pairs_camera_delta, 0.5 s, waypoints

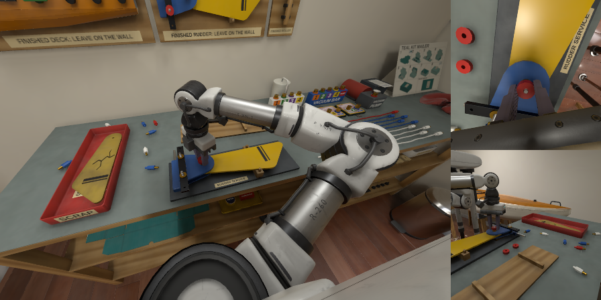R -81 31 529, 0 71 71, 67 52 -52, 27. Base. Camera 473, 0 -71 -71

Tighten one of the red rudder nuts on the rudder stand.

position x=+0 y=+0 z=+0 rotation rx=+0.0 ry=+47.1 rz=+47.1 grip=-27 | base forward=+0 left=+0 turn_left=+0.0
